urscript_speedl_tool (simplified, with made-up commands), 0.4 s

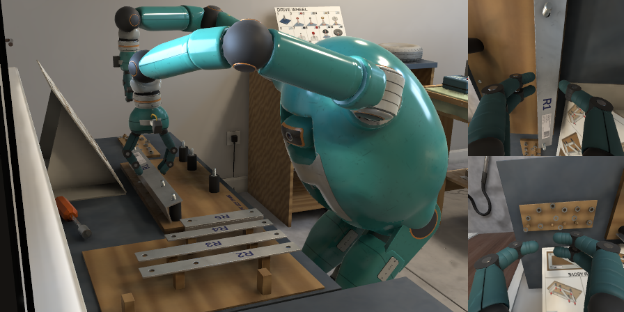R -300 372 1713, 0 100 0, 36 0 -93, 20, tips 0 -19 129, 12 18 130, -12 18 130. L -186 438 1296, 2 100 2, -94 3 -34, 37, tips 0 29 145, 12 -25 146, -12 -25 146. Base. Camera 504, 0 30 95, 100 -1 0

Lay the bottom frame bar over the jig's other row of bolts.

right: speedl(in_tool([0.000, 0.000, 0.000, 0.00, 0.00, 0.00]), a=5)
right: rq_move(215)
right: set_thumb([0.000, 0.000, 0.000])
right: set_index([0.000, 0.000, 0.000])
right: set_middle([0.000, 0.000, 0.000])
left: speedl(in_tool([0.225, -0.019, -0.053, 0.01, 0.02, 0.82]), a=5)
left: rq_move(171)
left: set_thumb([0.000, -0.003, 0.001])
left: set_index([0.000, -0.003, 0.003])
left: set_middle([0.000, -0.003, 0.000])
set_base([0.000, 0.000, 0.000])
